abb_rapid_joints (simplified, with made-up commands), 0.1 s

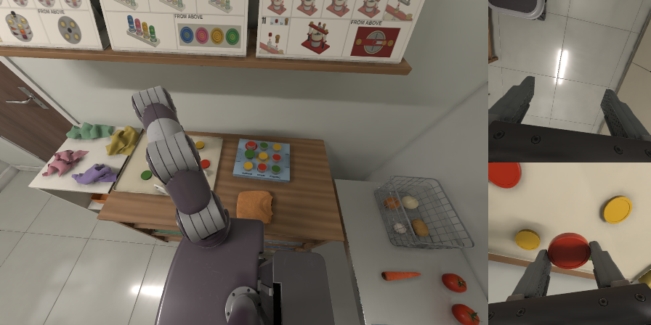R joints 59 40 31 72 1 21 0, 328 -624 127, 14 -22 -96, 86 52 1, 56. L joints 43 16 35 98 0 31 -43, 323 432 191, 0 0 -100, 0 100 0, 94. Torso joints 812. Base. Head -86 57. Camera -53 -71 844, 4 -54 -84, -100 -7 0
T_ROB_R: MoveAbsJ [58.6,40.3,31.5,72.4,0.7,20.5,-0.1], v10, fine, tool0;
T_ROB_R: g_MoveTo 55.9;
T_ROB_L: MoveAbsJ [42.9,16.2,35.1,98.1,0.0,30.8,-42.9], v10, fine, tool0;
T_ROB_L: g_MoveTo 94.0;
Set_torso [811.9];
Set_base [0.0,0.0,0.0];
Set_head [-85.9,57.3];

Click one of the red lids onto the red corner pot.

T_ROB_R: MoveAbsJ [64.8,37.1,33.7,76.2,0.1,17.4,0.3], v300, fine, tool0;
T_ROB_R: g_MoveTo 43.9;
T_ROB_L: MoveAbsJ [42.9,16.2,35.0,98.1,0.0,30.8,-42.9], v10, fine, tool0;
Set_head [-85.8,57.3];
